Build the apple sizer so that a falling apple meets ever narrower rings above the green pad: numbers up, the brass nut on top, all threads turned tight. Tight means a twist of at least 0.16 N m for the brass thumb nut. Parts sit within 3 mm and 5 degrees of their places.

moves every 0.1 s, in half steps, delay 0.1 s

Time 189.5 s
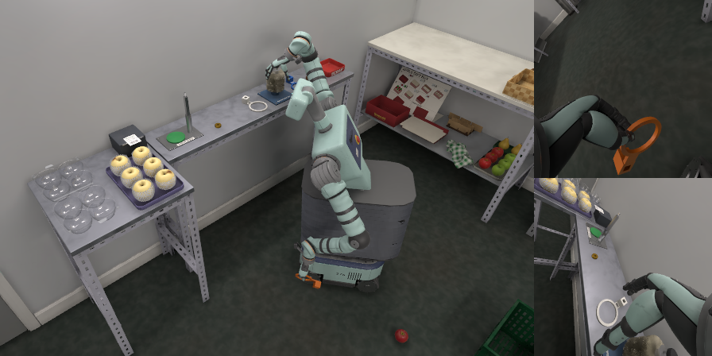C541 R517720675501600500402501517081t513490603i518589604m503590605e558715731 L552920542512594532533466588001t512468604i516454605m503454606e603822520

hold
L502498499500502500500
hold
L500496500500500500500
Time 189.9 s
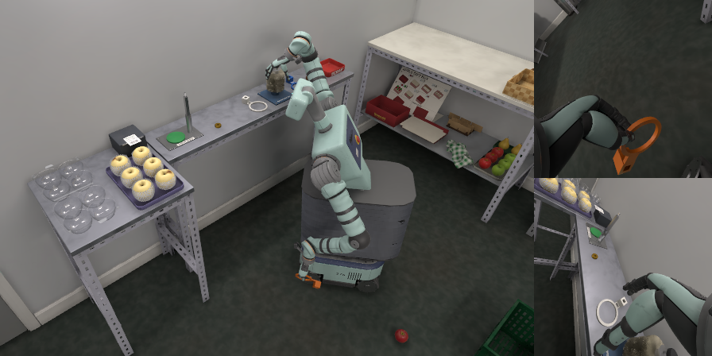C541 R517720675501600500402501517081t513490603i518589604m503590605e558715731 L552920542512594532533466588001t512468604i516454605m503454606e603821520

R504488500 L498490501e510500515
R508476498501500502500e513478500 L496480502501500502500e523492535
R510464498e522462500 L496468502e528482544
R510452498499500503500e524452500 L498458501e527474547
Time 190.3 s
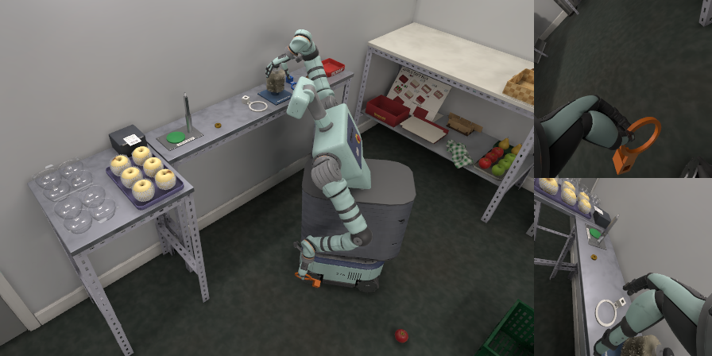C541 R518716675500600500402500517081t513490603i518589604m503590605e560713730 L551917542511594533533465588001t512468604i516454605m503454606e606820523

R506448499e521448499 L499450498498500501500e527468547
R503446501501500502500e519446498 L499446498e523464544
R500448500e518448496 L500450500e516464539
R502458499e517452499 L500460500500500500500e509466529
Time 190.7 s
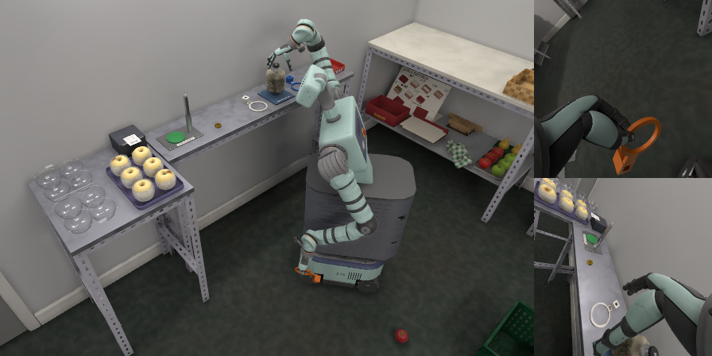C541 R519704675499600500402499517081t513490603i518589604m503590605e565701730 L550906542511594532534466588001t512468604i516454605m503454606e612813533

R502462499e516454501 L500462500e505466524
R500458500e517452499 L502458499e505464524
R502456499e517452499 L502456499t500481492m501510494e506464526
R502456499e514454498 L502456499e505464524
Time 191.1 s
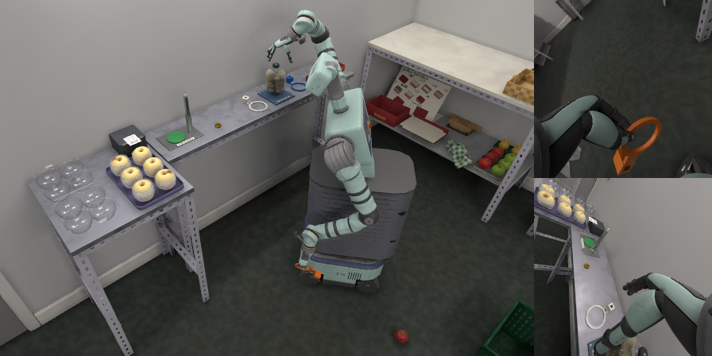C541 R519695675499600500402499517081t513490603i518589604m503590605e570689729 L550897542511594532534466588001t512468604i516454605m502454606e614805539

R500460500e514454498 L502460499e501464521
R499460498e514454498 L501460502e501464521
R499460498e513456498 L500458500t500481492m503508495e501464521
R500462500e513456498 L502460499e501464521
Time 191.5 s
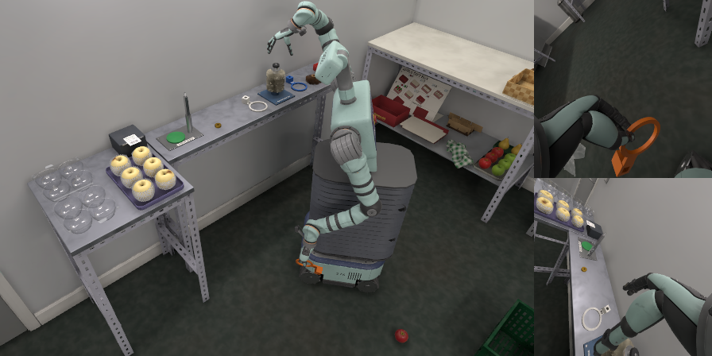C541 R519687674499600500402499517081t513490603i518589604m503590605e573679729 L550888542511594532534466588001t512468604i516454605m501455605e615797544

R500460500e512456497 L504460498e500462522
R500458500500500500500e512454497 L504458500499500498500m501510494e500462524
R500458500e512454497 L504458500e499462525
R499460498499500498500e509456496 L502460499e498462528
